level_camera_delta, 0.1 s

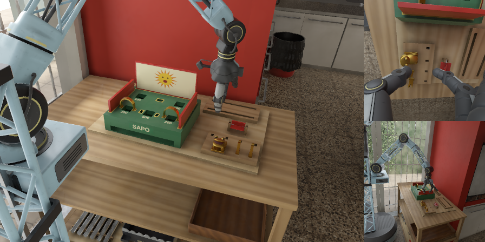R 172 563 980, 2 100 5, 32 -6 94, 46, tips 0 -40 176, 30 125 157, 0 29 178, -30 123 159. Camera 777, 2 56 83, 100 -4 0

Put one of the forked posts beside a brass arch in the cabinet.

R535524465499500500493t500505499i500499501m500493498r500501499
